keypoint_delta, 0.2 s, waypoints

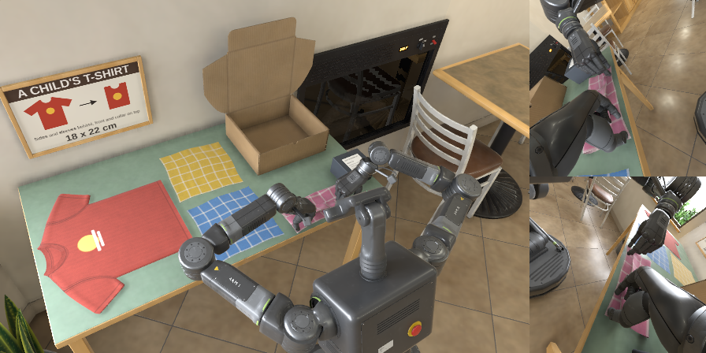R 343 1141 1004, 0 100 0, -88 0 -47, 15, tips 15 25 125, 15 68 125, 6 43 74, -10 40 66, -21 39 59. L 180 1142 905, 0 100 0, -78 0 -63, 15, tips 15 -25 124, 15 -68 125, 6 -43 74, -10 -40 66, -21 -39 59. Base. Camera 1157, 3 71 70, 100 -4 0

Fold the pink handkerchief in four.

R500502500503501503495501499t500500500i500501500m500500500r500500499l500500499 L499502499498500497505500503t500500500i500500500m500500500r500500500l500500500
